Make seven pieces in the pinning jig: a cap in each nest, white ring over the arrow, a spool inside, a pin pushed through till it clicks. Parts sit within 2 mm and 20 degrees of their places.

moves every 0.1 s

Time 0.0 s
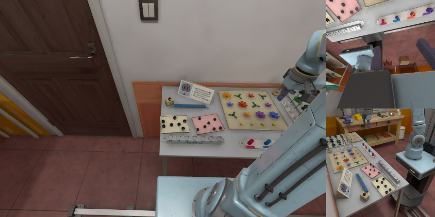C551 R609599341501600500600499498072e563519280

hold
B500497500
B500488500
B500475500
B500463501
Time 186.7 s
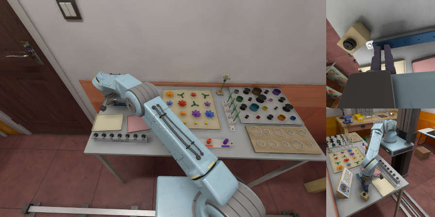C551 R428667396501598518600500496008e482590333

R497497499
R498495499
R499495500
hold
R500499500
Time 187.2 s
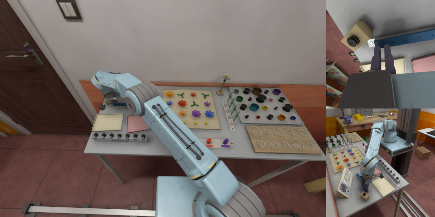C551 R427665396500598518600500497008e483590333

hold
hold
R501502501
R502503501
hold
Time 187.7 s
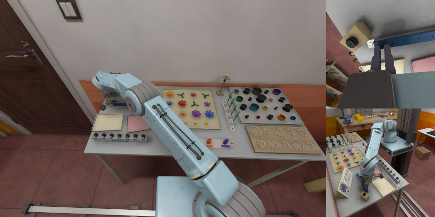C551 R427666396500598518600500497008e483590333

R501500500501500500492
hold
hold
hold
hold
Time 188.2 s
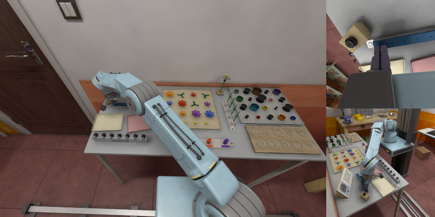C551 R428665396500598518600500497001e483589333

hold
R499499500
R499495500
R500490500
R500482499500499499500
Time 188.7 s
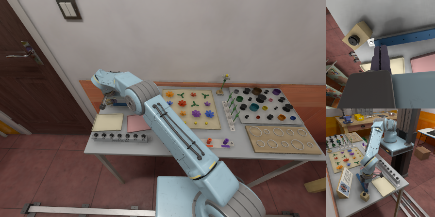C551 R427662396500598519600500497001e483588333

R500477497500497498500
R498474492502491495500
R498475486505483490500
R496480477508473484500
R495486471509466480500
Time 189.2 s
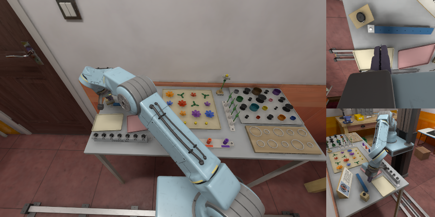C551 R426650388511595529594481529001e481577325

R494493468509462476500
R494497467509461474500e483484468
R493500465509461472500e482487466
R493500465508463470500e481491464
R493500466507464469500
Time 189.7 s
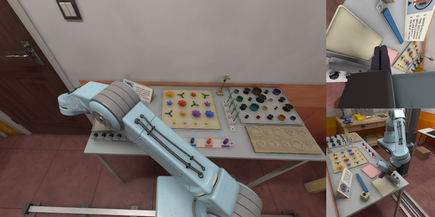C551 R423649371525580554540440570001e471568307

R494501466507464468500
R494500466507465467500
R494500465507467465500
R494500466507469464500
R493500466507470463500
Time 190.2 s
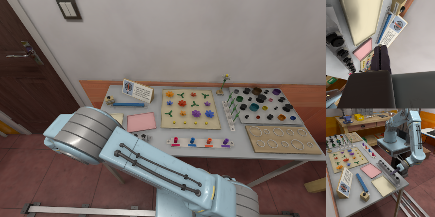C551 R419649351524552582445438555001e462567286

R493500466508471462500
R494501466508472461500
R494505468508475463500
R495510471508479467500
R496514478507484475500
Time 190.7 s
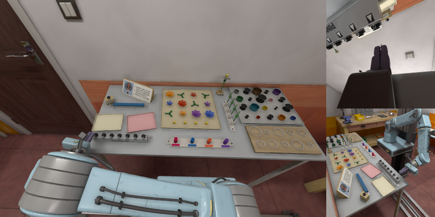C551 R416652334508527596401487512001e456572265

R497515485505490483500
R499513493503495491500
R500509497501498497500
R500504500
R500502501
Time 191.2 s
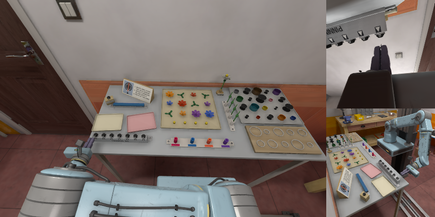C551 R415656331504522597400499504001e453578259

hold
hold
R500502500
R500505500499501500500
R500508501
R500509501
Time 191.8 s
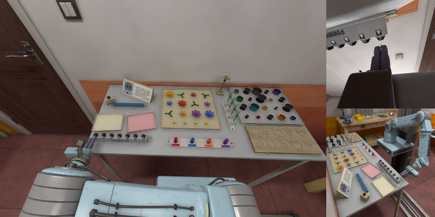C551 R415658331505523597400499505001e452579260

R500508500500500499500
R500506500
R500503501
R500501502
R500500503
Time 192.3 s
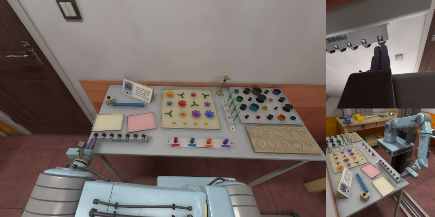C551 R415661332505523597400500505001e451581260

R500500503
R500500503
R500500503
hold
hold
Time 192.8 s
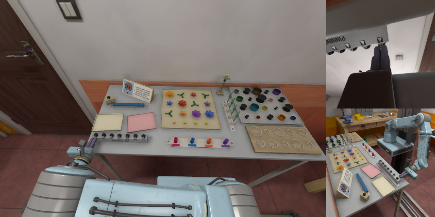C551 R415661333505523597400500505001e451581261

hold
R500500502
R500500503
R500500505
R500500505
R501500505
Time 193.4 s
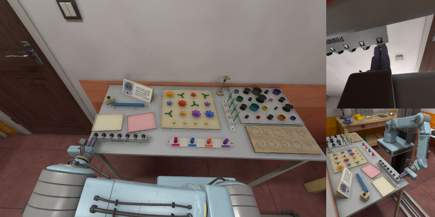C551 R415661335505523597400500505001e451582262

R501500504500500500510
R501500502500500500503
hold
hold
R501500498
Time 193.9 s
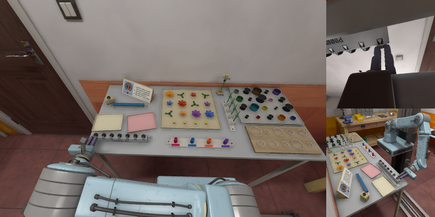C551 R416661336505523597400500505008e451582263

R501498497500499500500
R499496496500498500500
R499497497500498500500
hold
hold
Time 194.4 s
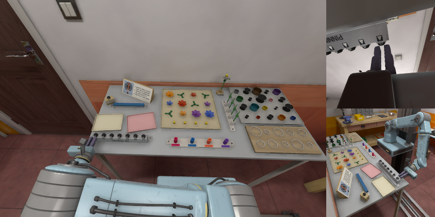C551 R416660334503523597400500503008e452580262

R500500500500500500492
hold
hold
hold
hold
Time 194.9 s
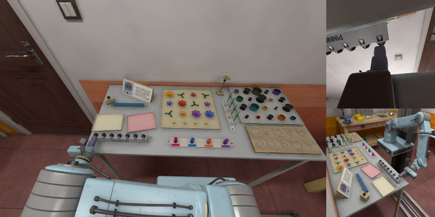C551 R416660334503523597400500503000e452580262

R500500501
R500500503
R500500505
R500500506
R500500507
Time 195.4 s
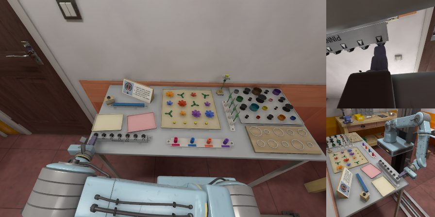C551 R415660336502523597400500503000e452580263

R501500508
R501501507
R501501506
hold
hold
R500501503
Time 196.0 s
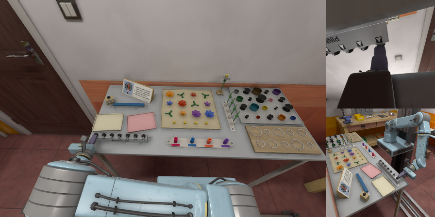C551 R416660337502523597400500502000e452580264

R500500499
R500499492
R500498484500500500540
R500495481
R500492483
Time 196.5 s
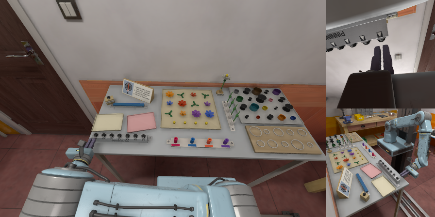C551 R416658331502523597400500503011e453579260

R499489485
R499489488
R500491491
R500494495
hold
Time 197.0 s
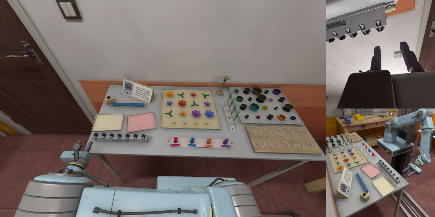C551 R415654326503523597400500503040e454574256

hold
R500500500
hold
hold
hold
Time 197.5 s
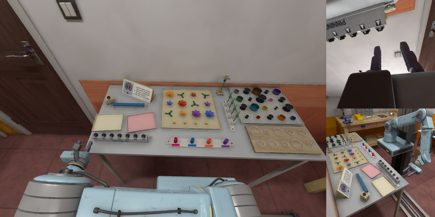C551 R415654326503523597400500503040e454574256

hold
hold
hold
hold
hold
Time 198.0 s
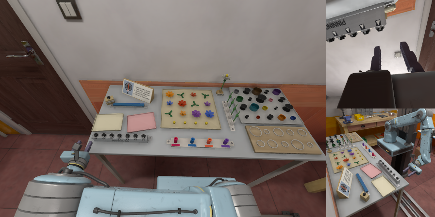C551 R415654326503523597400500503040e454574256

done
